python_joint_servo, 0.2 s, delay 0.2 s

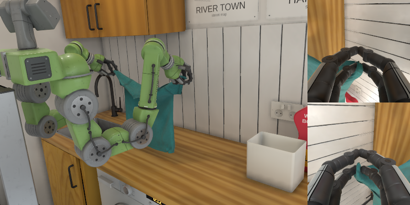R joints 9 11 69 87 138 145 -57, 590 -215 1338, 82 12 -55, -56 0 -83, 0, tips 18 -4 147, 18 6 148, -18 10 147, -18 -7 149. L joints 21 4 77 87 79 -146 -121, 556 292 1336, 83 -2 -56, 56 8 83, 0, tips 18 3 147, 18 -6 149, -18 -5 148, -18 10 148. Torso joints 760. Base. Camera -300 -1005 1567, 64 72 -27, 74 -67 -8
right.servo_j([0.158, 0.191, 1.206, 1.522, 2.407, 2.530, -0.993])
right.gripper.move(0.000)
right.move_thumb(0.018, -0.004, 0.147)
right.move_index(0.018, 0.006, 0.148)
right.move_middle(-0.018, 0.010, 0.147)
right.move_ring(-0.018, -0.007, 0.149)
left.servo_j([0.358, 0.066, 1.343, 1.512, 1.372, -2.555, -2.111])
left.gripper.move(0.000)
left.move_thumb(0.018, 0.003, 0.147)
left.move_index(0.018, -0.006, 0.149)
left.move_middle(-0.018, -0.005, 0.148)
left.move_ring(-0.018, 0.010, 0.148)
torso.move(0.760)
base.move(0.000, 0.000, 0.000)

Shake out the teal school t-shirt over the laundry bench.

right.servo_j([0.131, 0.388, 0.892, 1.533, 2.648, 2.146, -0.751])
right.move_thumb(0.018, 0.023, 0.130)
right.move_index(0.018, -0.033, 0.121)
right.move_middle(-0.018, -0.027, 0.123)
right.move_ring(-0.018, 0.033, 0.121)
left.servo_j([0.310, 0.300, 0.979, 1.568, 1.080, -2.208, -2.370])
left.move_thumb(0.018, -0.024, 0.131)
left.move_index(0.018, 0.034, 0.121)
left.move_middle(-0.018, 0.032, 0.121)
left.move_ring(-0.018, -0.028, 0.123)
